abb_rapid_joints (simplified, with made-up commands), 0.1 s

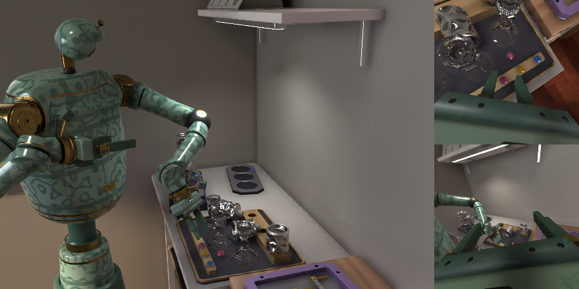R joints 9 55 16 124 -75 67 -66, 393 -239 459, 39 92 -9, 92 -38 12, 110. L joints 71 21 -108 102 55 -85 -59, 457 55 77, 52 -3 -85, -5 -100 0, 36. Torso joints 447. Base. Camera 1095 -1107 784, -42 86 -30, 90 43 -3
T_ROB_R: MoveAbsJ [8.9,55.3,16.4,124.4,-75.5,67.4,-65.7], v10, fine, tool0;
T_ROB_R: g_MoveTo 110.0;
T_ROB_L: MoveAbsJ [71.3,21.0,-107.8,101.8,54.6,-84.6,-58.9], v10, fine, tool0;
T_ROB_L: g_MoveTo 36.4;
Set_torso [447.1];
Set_base [0.0,0.0,0.0];

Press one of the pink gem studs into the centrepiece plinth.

T_ROB_L: MoveAbsJ [69.4,20.5,-108.6,99.2,51.6,-82.0,-59.5], v150, fine, tool0;
Set_base [-0.1,0.0,0.0];
